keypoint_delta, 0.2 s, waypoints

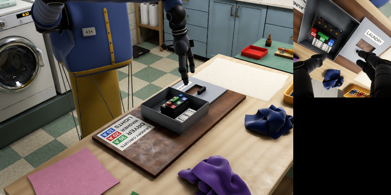R 144 631 1187, 18 98 -9, 23 5 97, 90, tips 0 -57 176, 15 56 178, -15 55 178. Base. Camera 808, -3 53 85, 100 5 0

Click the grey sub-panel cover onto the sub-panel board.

R504499519473507507550489483t500500500i500500500m500500500 B500500500
